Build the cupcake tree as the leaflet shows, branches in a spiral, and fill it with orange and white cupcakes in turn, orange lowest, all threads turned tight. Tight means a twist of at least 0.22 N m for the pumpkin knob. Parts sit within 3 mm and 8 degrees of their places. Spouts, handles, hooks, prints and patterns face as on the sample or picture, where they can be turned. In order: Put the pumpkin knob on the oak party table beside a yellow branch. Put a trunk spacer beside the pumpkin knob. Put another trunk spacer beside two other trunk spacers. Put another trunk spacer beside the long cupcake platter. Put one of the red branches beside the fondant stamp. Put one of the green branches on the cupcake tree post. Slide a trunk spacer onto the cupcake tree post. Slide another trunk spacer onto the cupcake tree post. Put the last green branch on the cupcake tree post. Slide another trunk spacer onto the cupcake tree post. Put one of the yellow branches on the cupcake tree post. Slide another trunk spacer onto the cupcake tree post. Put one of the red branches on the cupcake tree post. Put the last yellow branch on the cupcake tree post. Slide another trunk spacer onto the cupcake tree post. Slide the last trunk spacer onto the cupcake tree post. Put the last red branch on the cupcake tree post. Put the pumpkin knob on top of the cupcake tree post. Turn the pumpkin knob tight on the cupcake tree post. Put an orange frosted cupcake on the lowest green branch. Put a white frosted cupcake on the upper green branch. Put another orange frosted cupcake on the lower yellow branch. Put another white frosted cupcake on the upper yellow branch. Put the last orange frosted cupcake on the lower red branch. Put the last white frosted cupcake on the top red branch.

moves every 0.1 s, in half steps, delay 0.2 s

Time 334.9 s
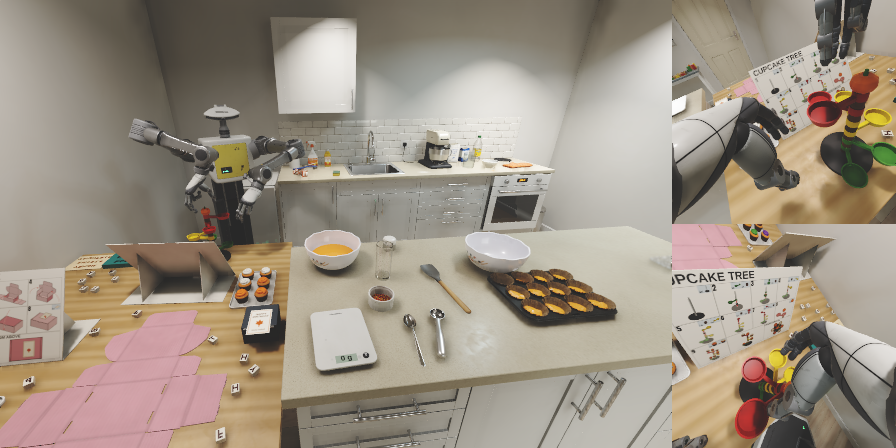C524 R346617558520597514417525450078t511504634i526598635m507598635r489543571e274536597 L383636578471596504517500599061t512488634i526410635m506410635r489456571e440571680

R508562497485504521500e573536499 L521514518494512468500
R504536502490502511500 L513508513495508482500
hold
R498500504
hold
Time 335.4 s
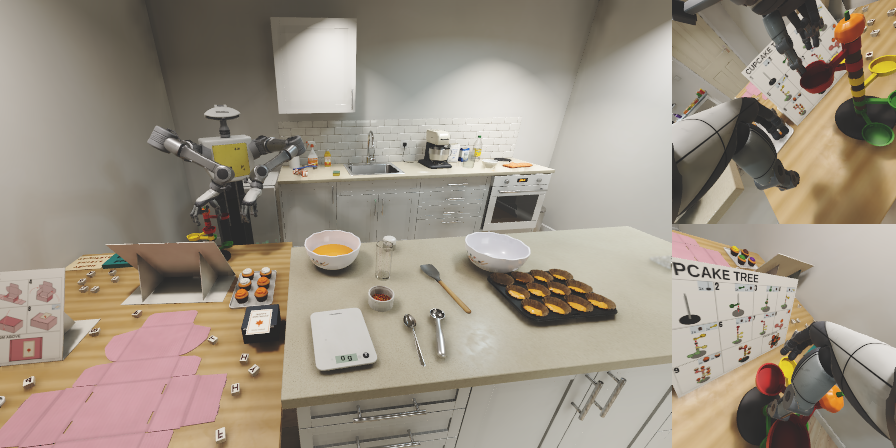C524 R349632554500600501413500451078t511504634i526598635m507598635r489543571e295544595 L390640581500600500528500596061t512488634i526410635m506410635r489456571e440566680

hold
hold
L501498502
hold
L499498503
hold
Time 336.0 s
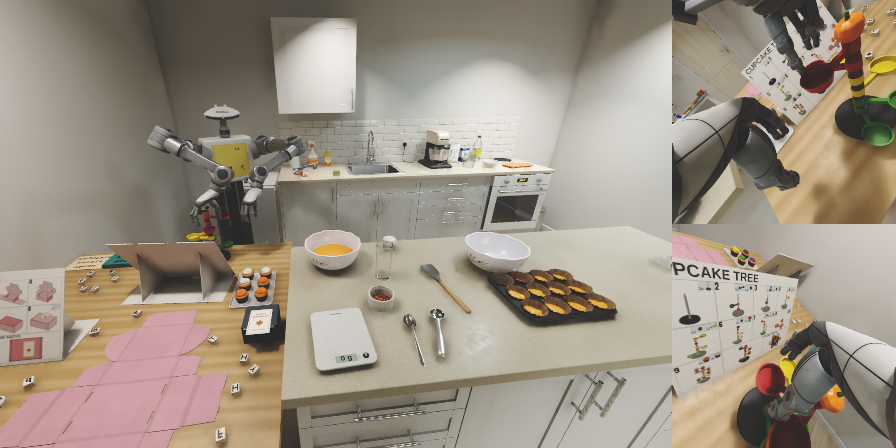C524 R349633554500600500413500451078t511504634i526598635m507598635r489543571e295544595 L390640581500600500528500596061t512488634i526410635m506410635r489456571e440566680

hold
R499506503t500501500i500498500m500498500
R499514503t501505500i500495500m500495500
R499518503t501508500i500492500m500492500
R499518503t502510500i500490500m500490500
R498518501t502510500i500495500m500494500 L499498503
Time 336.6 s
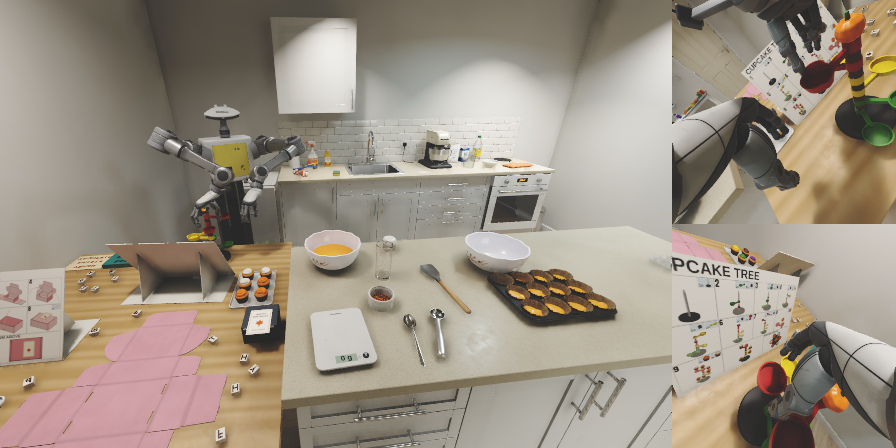C524 R349635554500600500413501451072t511507634i526594635m507595635r489543571e295545595 L390640580500600500528500596061t512488634i526410635m506410635r489456571e440566680

R498518501t501504500i500495500m500495500
R499518503t500503500i500496500m500496500
R501514502i500498500m500498500
R500508504t500506500i500496500m500497500r500500498
R500506504t500506500r500500497
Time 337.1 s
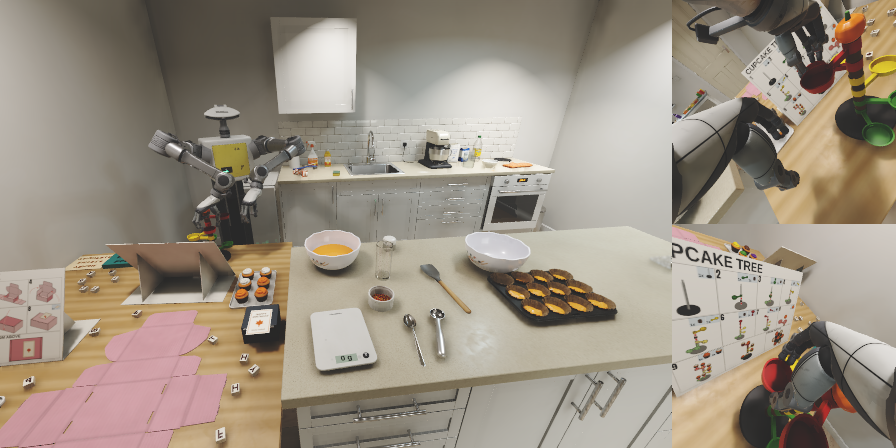C524 R348640554500600500413500451053t513516634i526585635m507585635r489543571e296549594 L390640580500600500528500596061t512488634i526410635m506410635r489456571e440566680

Rt500505500r500500497 L501500502
Rt500504499i499497500r500500497
R498504501500502500500t500504499r500501497
Rt500504499
R499504503502502499500t500505500r500501498
